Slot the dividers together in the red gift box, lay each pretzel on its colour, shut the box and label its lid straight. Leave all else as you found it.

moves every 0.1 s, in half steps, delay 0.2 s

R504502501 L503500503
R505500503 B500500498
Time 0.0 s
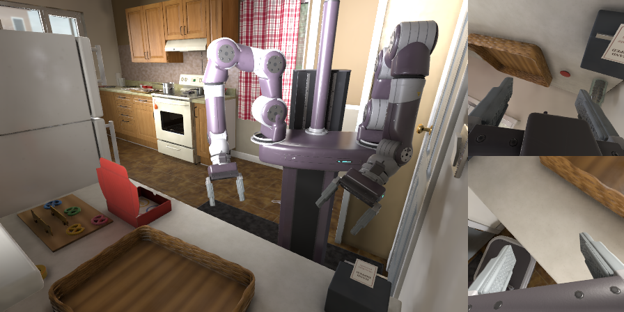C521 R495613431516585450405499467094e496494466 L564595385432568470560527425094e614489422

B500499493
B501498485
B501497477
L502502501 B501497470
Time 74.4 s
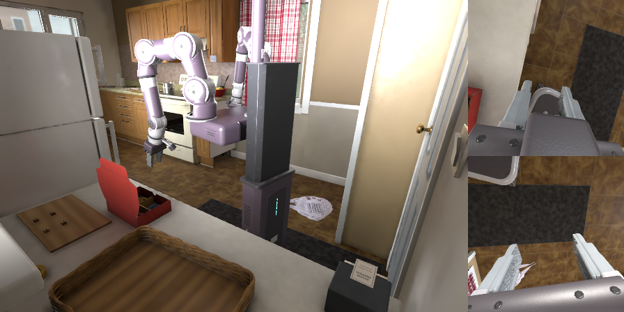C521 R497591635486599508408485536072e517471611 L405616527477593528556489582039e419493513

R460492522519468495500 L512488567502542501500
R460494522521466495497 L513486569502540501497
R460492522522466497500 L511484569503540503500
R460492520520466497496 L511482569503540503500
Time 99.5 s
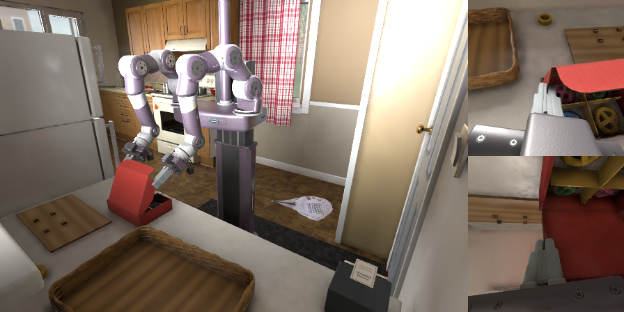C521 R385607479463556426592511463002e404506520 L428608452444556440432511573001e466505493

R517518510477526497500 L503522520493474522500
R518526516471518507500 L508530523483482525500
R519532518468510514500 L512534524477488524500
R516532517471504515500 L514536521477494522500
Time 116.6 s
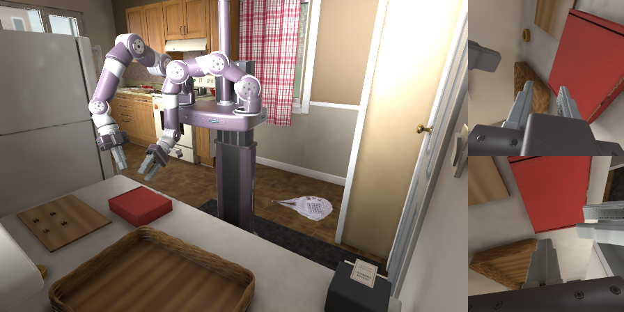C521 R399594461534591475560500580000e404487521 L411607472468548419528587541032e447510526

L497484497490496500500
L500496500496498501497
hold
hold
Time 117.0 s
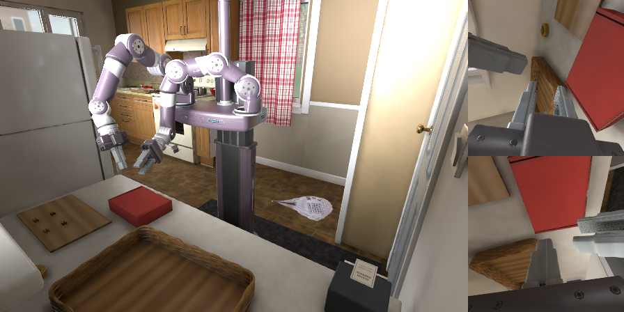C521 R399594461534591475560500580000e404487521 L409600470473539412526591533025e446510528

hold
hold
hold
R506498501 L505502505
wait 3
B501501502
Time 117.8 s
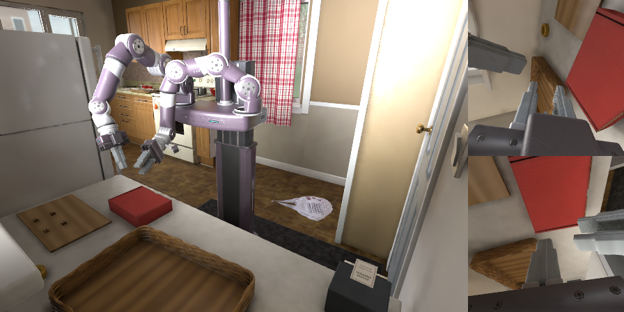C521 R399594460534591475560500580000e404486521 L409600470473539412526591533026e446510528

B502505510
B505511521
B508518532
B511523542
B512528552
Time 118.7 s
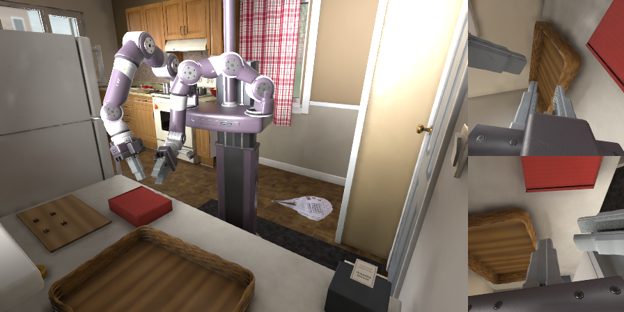C521 R427594436538591481546500589000e422487496 L436600447488539409520591537026e463510510

B518545581
B519546584
R510506491500500502500 B518546584
B518545581
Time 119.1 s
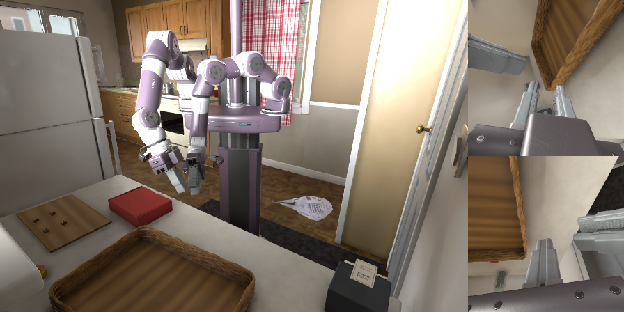C521 R476594410542590491522500598000e463489461 L481600422511540409510591541026e497510485

R497494513 B517543577
B516540572
B515536566
B514531559
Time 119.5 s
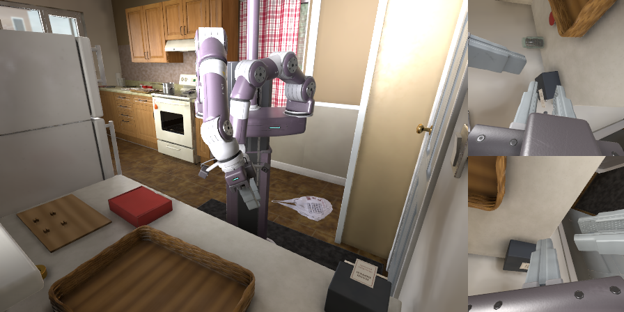C521 R521594397542591499501500600000e491488448 L524600411530540413501591542026e521510478

B512527550
B510522541
R499498506 B507516530
B504510519
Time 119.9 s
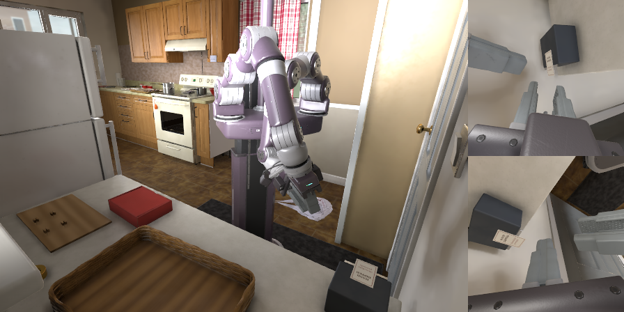C521 R560594394542591507484500599000e522489439 L560601408544540420494591542026e546510473

B502504509
hold
hold
hold
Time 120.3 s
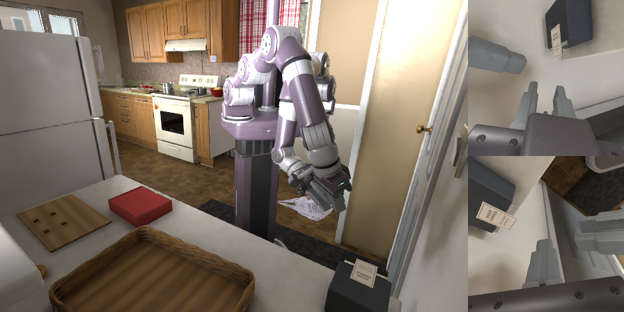C521 R574594395541591509478500597000e533489437 L573600409549540423491591541026e555510473

hold
hold
hold
hold
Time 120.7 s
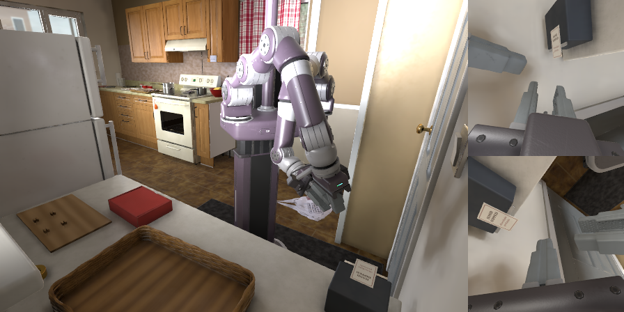C521 R573594395541591509478500597000e533489437 L572600409549540423491591541026e555510473

hold
R499500506 L505508505500504500500
R501500506 L510518506500510500500
L516534506500520500500
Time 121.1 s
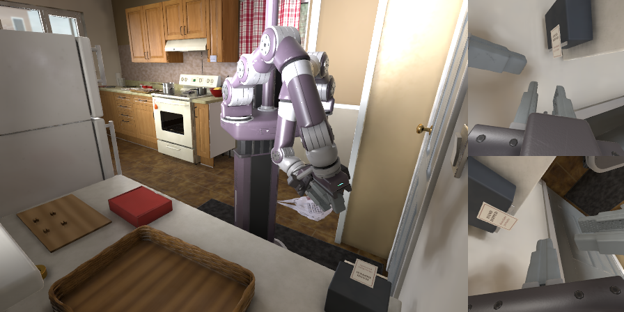C521 R573594395541591509478500597000e533489437 L572600409549540422491591541026e555510473

L519548503498528500500
L523556494500534500500
L527554483500536500500
L532546471500538500500
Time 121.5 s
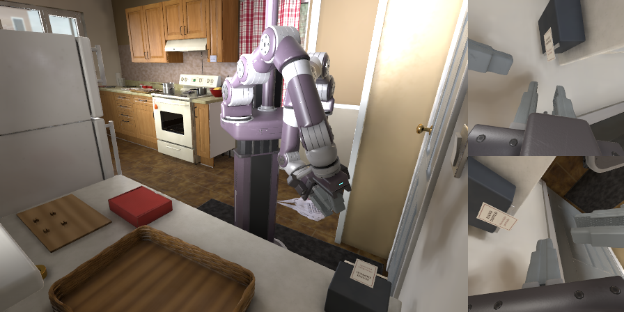C521 R573594395541591509478500597000e533489437 L575607409539540417496591542026e558515471

L535536465500538502500
L539524459500538502500
L543512456500538502500
L543504456500540500500
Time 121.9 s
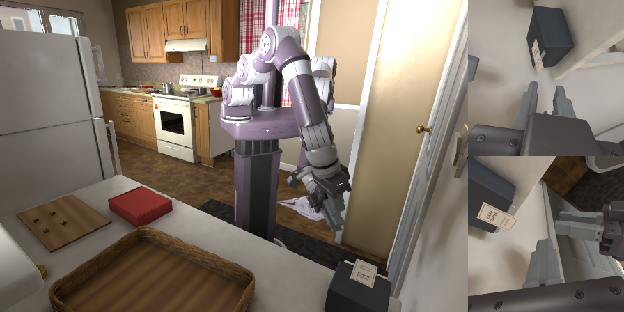C521 R573594395541591509478500597000e533489437 L580617403516540410507591542026e573524464

L541498457500540498500
L535498456500536498500
L528500456500532498500
L516504463500524498500
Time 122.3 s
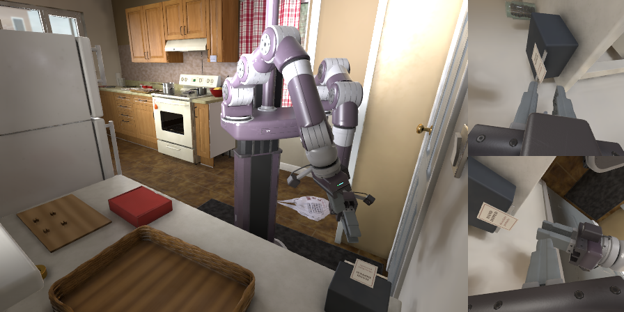C521 R573594395541591509478500597000e533489437 L587618394491540409517591539026e594526460

L507504471500516498500
L501504485
hold
L501498504
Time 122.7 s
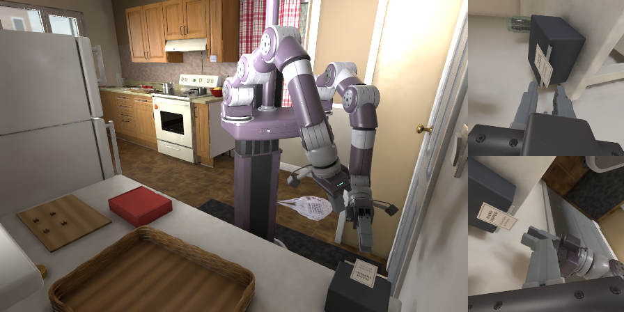C521 R573594395541591509478500597000e532489437 L591619385476540412524591535026e604528459

hold
hold
hold
L502500501
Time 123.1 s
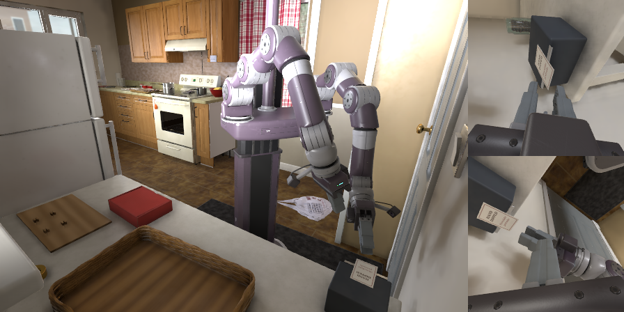C521 R573594395541591509478500597000e533489437 L591619384475541412525590535026e604529459

L502498501
hold
hold
hold
L499508496
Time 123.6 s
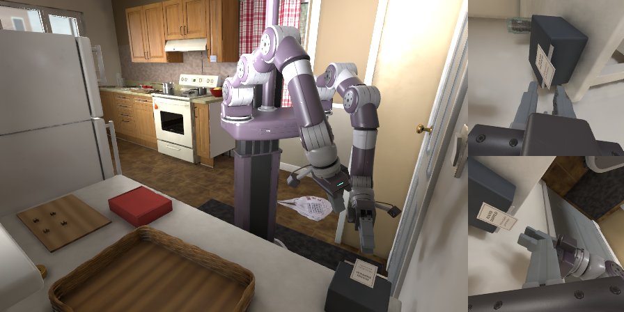C521 R573594395541591509478500597000e532489437 L591619384475541412525590535026e604529459

L495516489498500500500
L491522482
L486524479500502500497
L484516477
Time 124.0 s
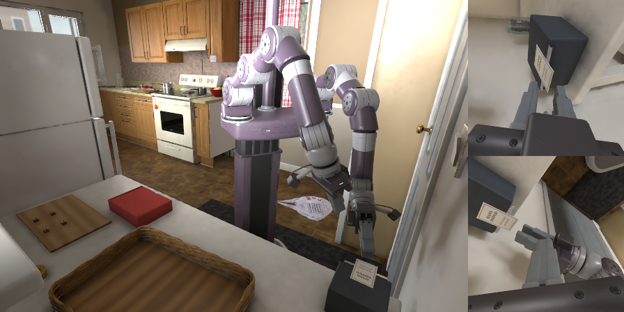C521 R573594395541591509478500597000e532489437 L590621382475540412525591534026e604531459

L485510479500500500500
L486502483
L487500489
L495498495
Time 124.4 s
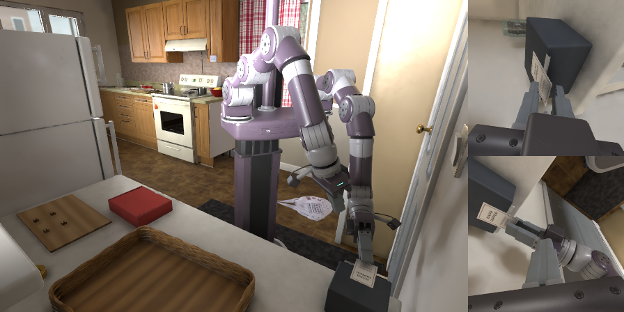C521 R573594395541591509478500597000e533489437 L586625376474540412525591534023e601537458

hold
hold
L501500506500500500496
hold
L499500504500500500496
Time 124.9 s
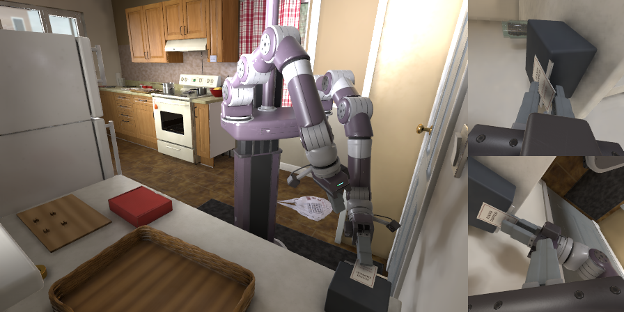C521 R573594395541591509478500597000e533489437 L585624374474540412525591534023e600537458

hold
L501498504498500500496
hold
L499500502500500500497
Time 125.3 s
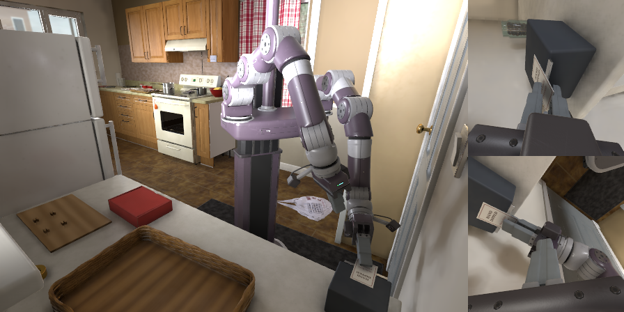C521 R573594395541591509478500597000e533489437 L585625375475540412525591534015e600537458

hold
L499500502500502500497
hold
hold
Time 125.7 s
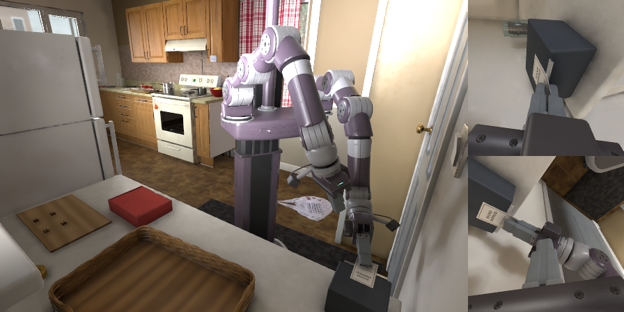C521 R573594395541591509478500597000e533489437 L586624375475540412525591534006e600537458

L501498504
L501486504
L500468502
L501456506
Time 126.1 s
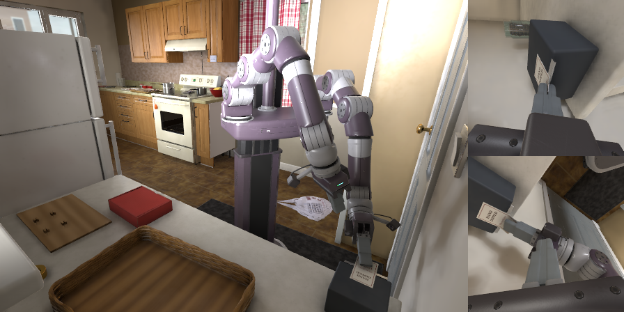C521 R573594395541591509478500597000e532489437 L585623375474539412525591533000e600537458

L507452511498496500500
L515456519494492501500
L532476539488484503500
L548500562484476504500
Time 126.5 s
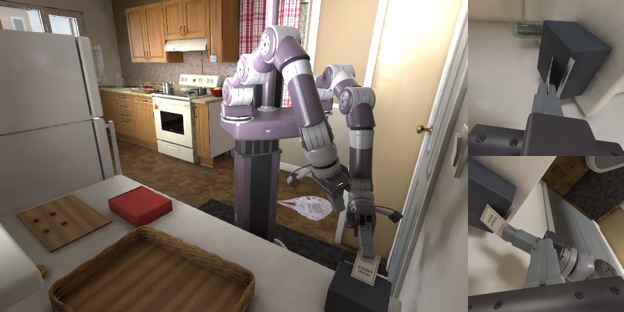C521 R573594395541591509478500597000e532489437 L586616375475539411525591534000e600528458

L545514582484470504500
L528516588491466504500
L498508585499462502500
L474500577504460501500
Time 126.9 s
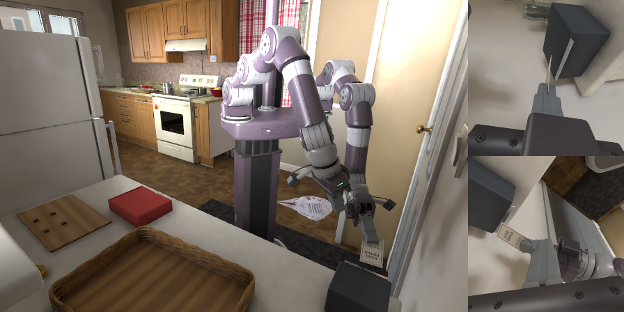C521 R573594395541591509478500597000e532489437 L593613386489531406518594529000e600527460

L458490570508460500500
L450482564508460500500
L447474554506460501500
L446468542504460501500
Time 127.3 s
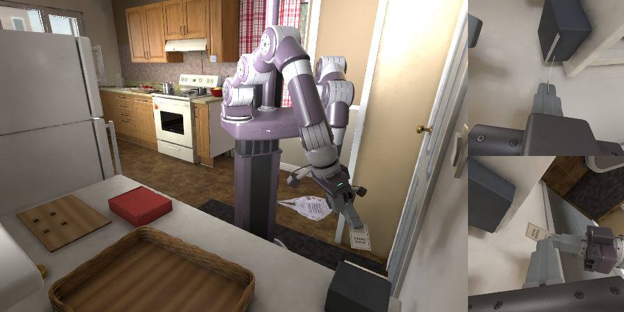C521 R573594395541591509478500597000e532489437 L589613402514533407509593535000e583524463

L447462526505462503500
L449458510505464503500
L461464501505474503500
L475476500503482503500
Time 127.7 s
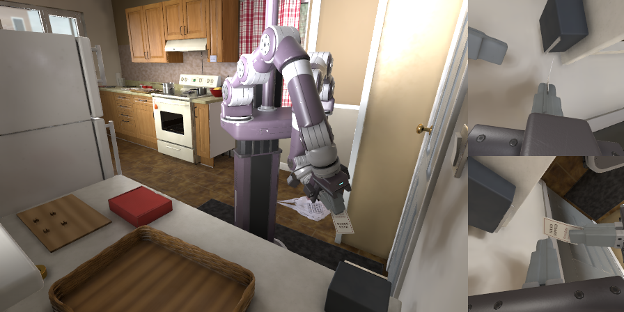C521 R573594395541591509478500597000e533489437 L579606409538537415498592539000e562516470

L490488500
hold
hold
hold
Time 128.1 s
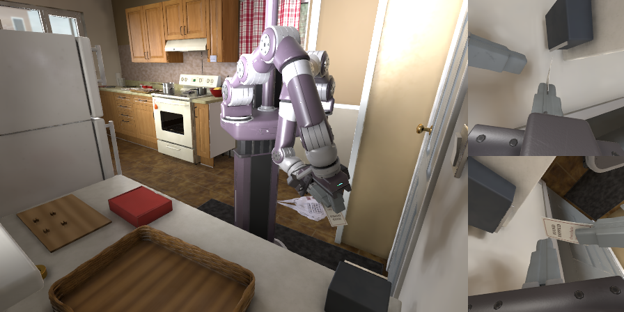C521 R573594395541591509478500597000e533489437 L573600409549539422491591541000e555510473

B499499498
B498495490
B495488479
B491482467
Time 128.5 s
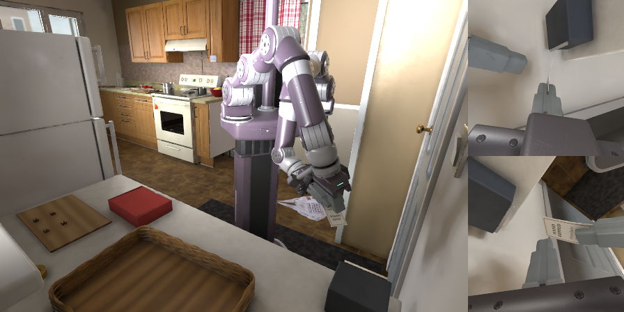C521 R573594395541591509478500597000e532489437 L572600409549539422491591540000e555510474

B488477457
B485472447
B483467439
B480463432
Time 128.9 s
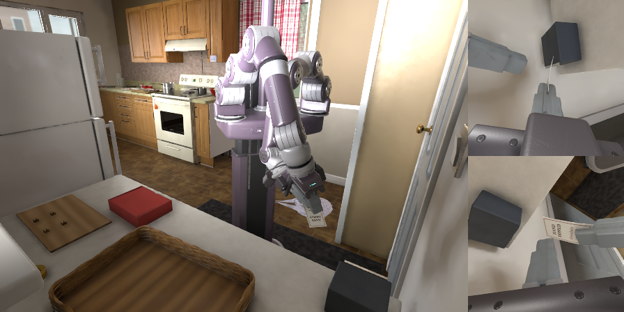C521 R549594394542591505488500599000e509489441 L550600408540539417496591541000e537510475

B479460425
B477458421
B476457418
B476457417
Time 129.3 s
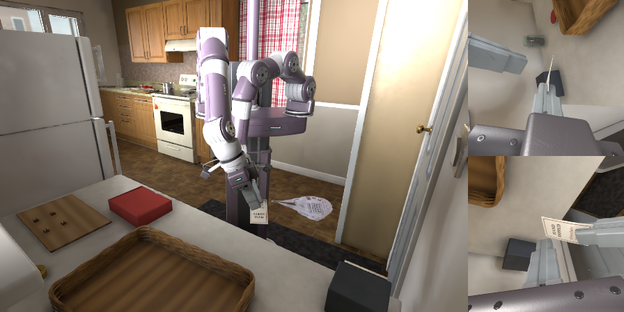C521 R504594399542591496509500600000e473489454 L508600413523539411504591541000e507510481

L505500505 B476457418
B477458420
B478460425
B480463430
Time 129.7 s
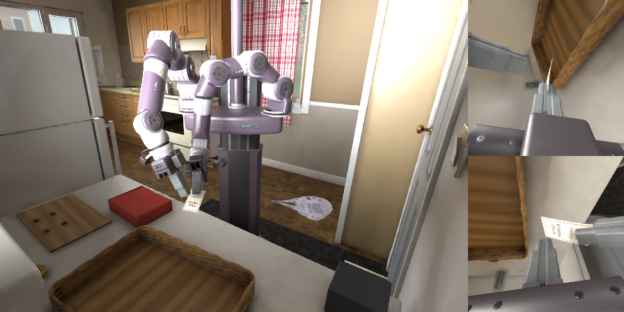C521 R460594415541590487529500596000e446489471 L466600427504539408513591539000e483510492

B482467437
B484472443
B486477453
B489481464
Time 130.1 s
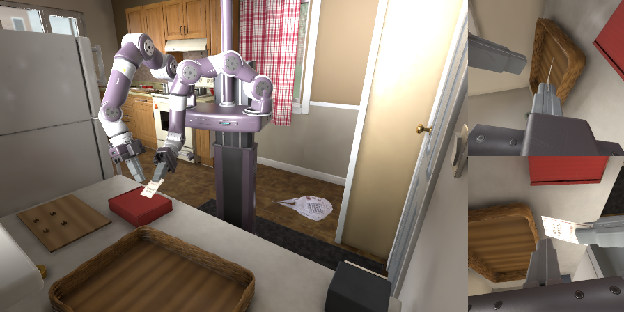C521 R421594436537591480548500588000e418488497 L429601447485540409520591536000e459510509

B493487476
R507502504 B497493488
hold
hold
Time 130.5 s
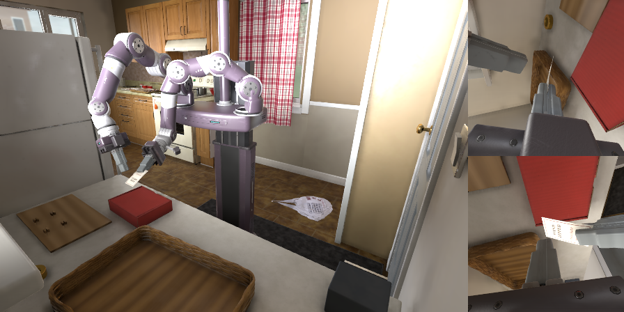C521 R401593456534591475558500582000e405486515 L411600465475538411524591533000e448510524

hold
hold
R503496512
hold
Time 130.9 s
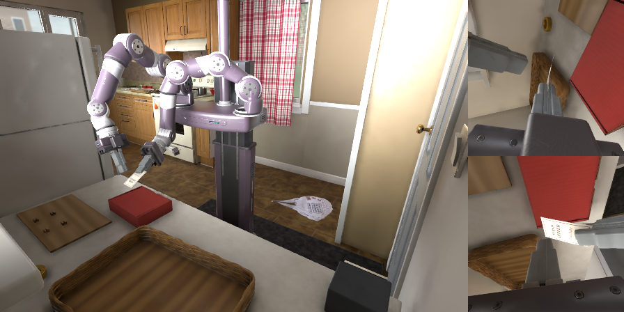C521 R401594454534591476558500581000e404486515 L411600463474539412524591533000e447510524

hold
hold
hold
hold
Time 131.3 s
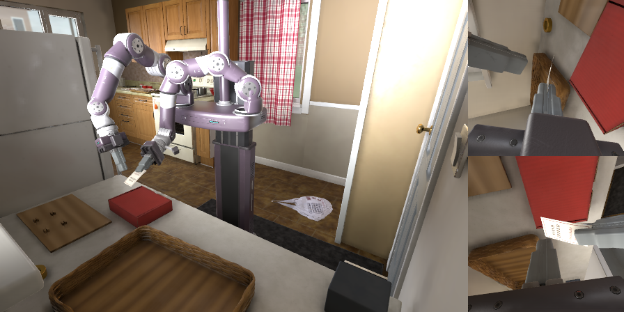C521 R401594455534591476558500581000e404486515 L411600464474539412524591533000e447510524

R504514507 L503514505
R500534510 L502534508
R498564515498502499500 L498562515502502500500
R494580516 L495580520
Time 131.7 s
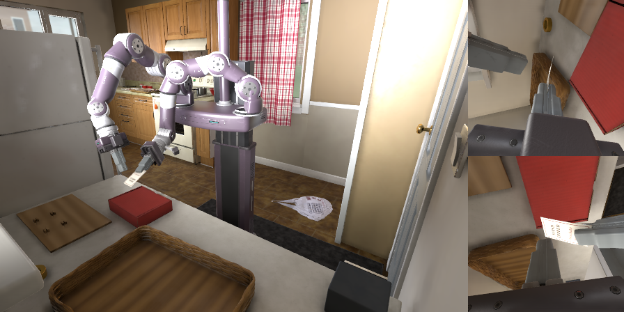C521 R401595455534591476558500581000e404487515 L411601464474539412524591533000e447511524

R496572517 L497572519502502500500
R499548513498502500500 L499550515
R504524509 L502524510
hold
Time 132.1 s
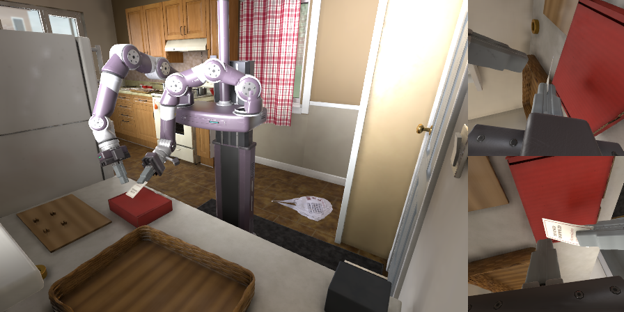C521 R399609458535591475559500581000e400497512 L410615467474540412525591533000e445524525

hold
hold
R507500502500500498500
hold
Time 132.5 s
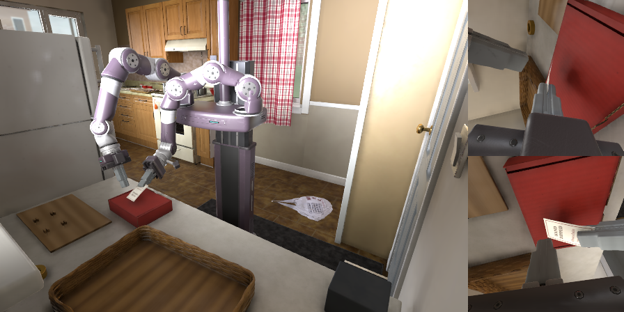C521 R398612459534591475559500580000e399499512 L410618468473540412525591534000e445527526

L503502503
L503502505
hold
hold
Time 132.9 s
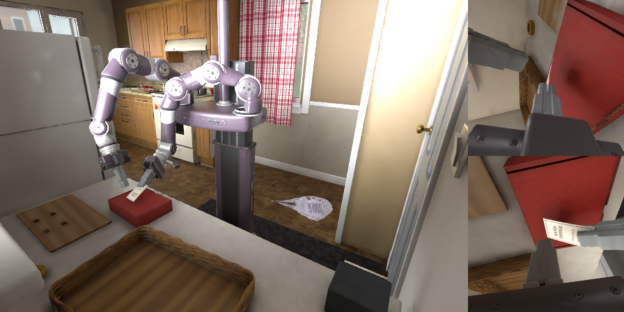C521 R398612458534591475559500580000e399499511 L409618468473540412525591534000e444527526

hold
L503512503
R507502504 L503524503
R515510502 L503530505
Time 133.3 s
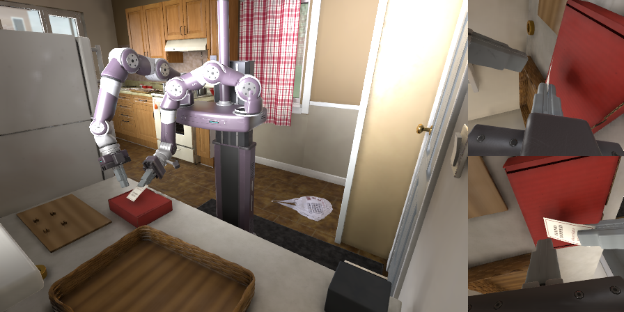C521 R398612458534591475559500580000e399499512 L409618468473540412525591534000e444527526

R527522500 L503528505
R539544499498502500500 L506526507
R544564504 L508524508
R537564507498502499500 L508522508
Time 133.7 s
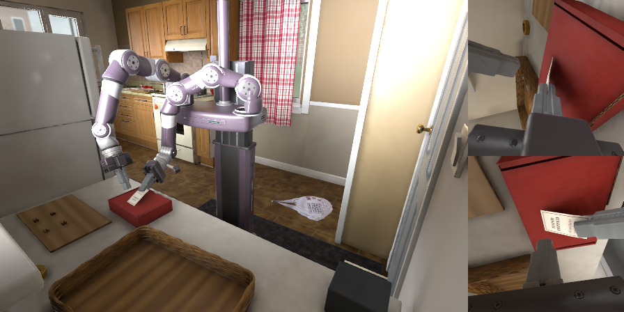C521 R401615458534591475559500580000e400501510 L409623468474540412525591534000e444532526

R522552507 L506520509
R512536507
R510522508 L503504503500500500510
hold
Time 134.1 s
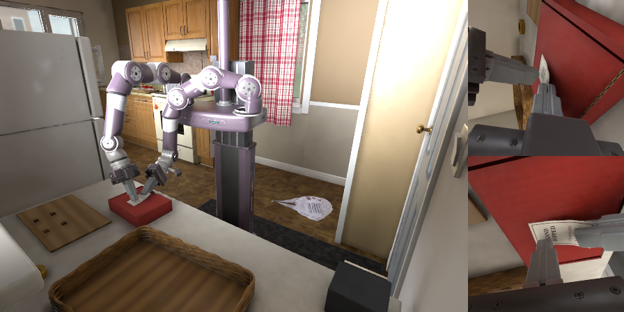C521 R406627458534591475560499580000e402510507 L410628470473540412525591534000e445537527

R508506506 L505500503
L505500503502500500500
L505502505
L511502510
